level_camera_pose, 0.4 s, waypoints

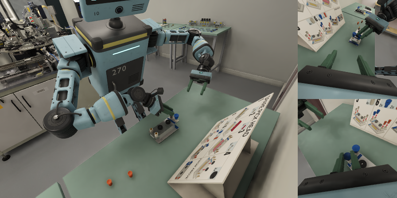R 70 487 528, 77 63 6, 9 0 -100, 20. L 219 451 644, -46 50 -73, -85 0 53, 64. Base. Camera 1424, -5 60 80, 100 9 0
R518622382577563506509500400020 L555613411454550427415500553064 B500500500

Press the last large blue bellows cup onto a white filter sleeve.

R518621382577564506509500400010 L555612411454550427415500553064
